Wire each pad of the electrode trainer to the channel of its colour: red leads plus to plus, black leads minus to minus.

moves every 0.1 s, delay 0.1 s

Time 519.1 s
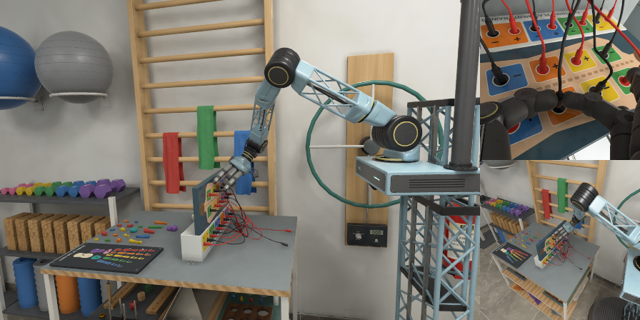C509 R480593604439574471491458410004t500485658i530594677m500512660r470594677e544464541

R498500500
R498500499500499501500
R498500498501497501500
R498499498501496501500
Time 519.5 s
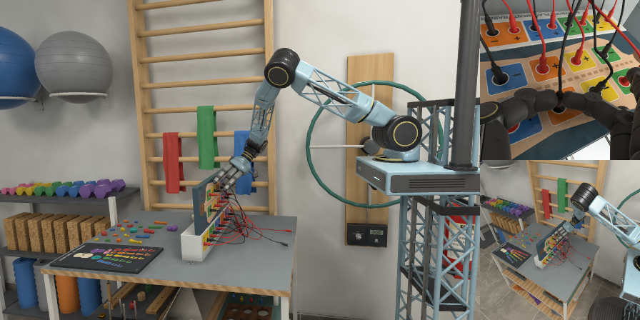C509 R480593604439573471493458410004t500485658i530594677m500512660r470594677e544464542

R498499497500497501500
R497499497500498501500
R495499497
R494499497
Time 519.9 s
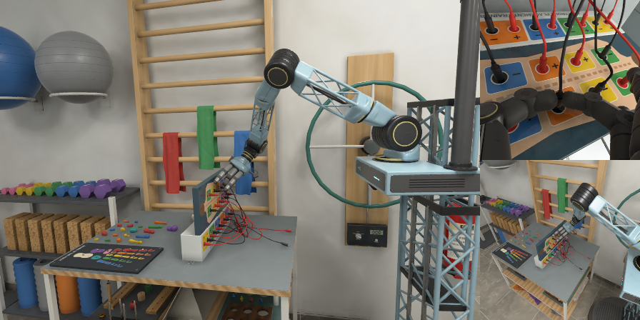C509 R480593604439573470495458409004t500485658i530594677m500512660r470594677e544464543

R492499498
hold
hold
hold
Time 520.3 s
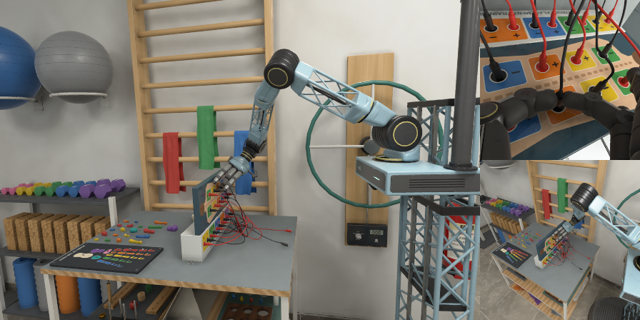C509 R479593604439573470495458409004t500485658i530594677m500512660r470594677e544465543

R494500498t500519488m500471479r500501499
Rt500520487m500470478
Rm500470477
R495500497t500515490m500476484
Rt500505497m500491495
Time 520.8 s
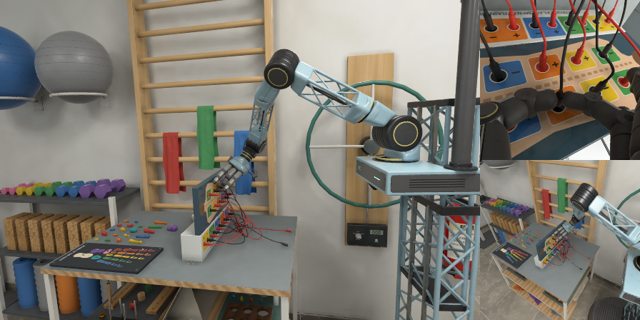C509 R479593604439573470495458409004t500485658i530594677m500512660r470595676e543465543

Rt500499500m500499500r500499501
Rm500501500
Rt500499500
R498500499t500499500m500501500
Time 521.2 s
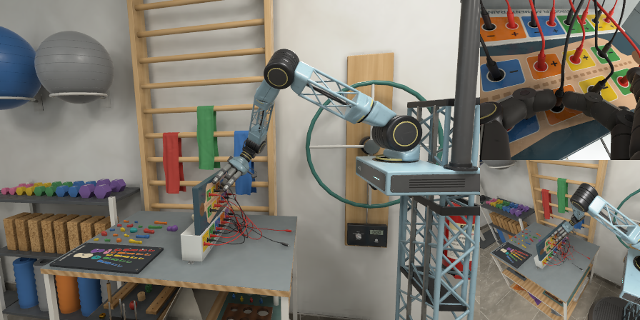C509 R478593604439573469496458409007t500483658i530594677m500513660r470594677e543465543

Rt500497500m500503500
R498500499500500500500t500495500m500505500
Rm500505500
Rt500498500m500502500
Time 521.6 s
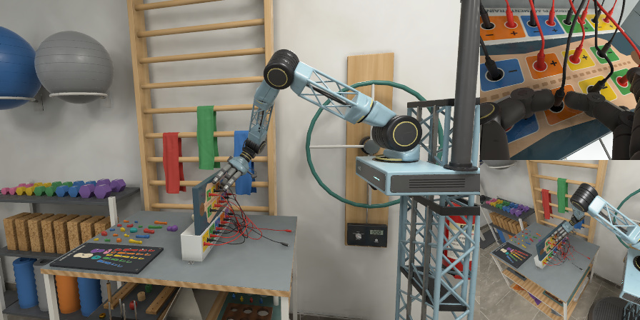C509 R478593604439572468497458409015t500479658i530594677m500517660r470594677e543465543

R500500499500501498500
R507501496499500493500r500500499
R513502495499500488500
R511503496500500490500i500506497r500506497
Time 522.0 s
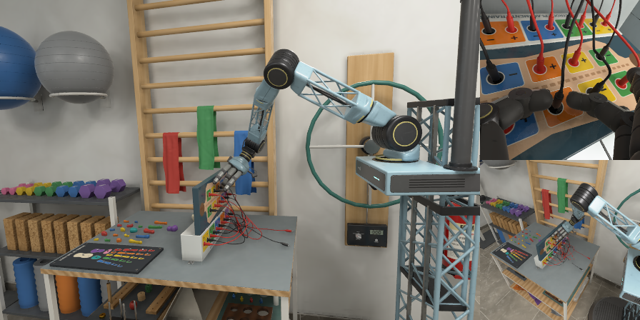C509 R481594602445577467494457410016t500479658i530594677m500518660r470593676e544464541

R505503498500500495500t500501500i500517491r500518490
Ri500523486r500519490
Ri500520486r500521487
Ri500512491r500515489
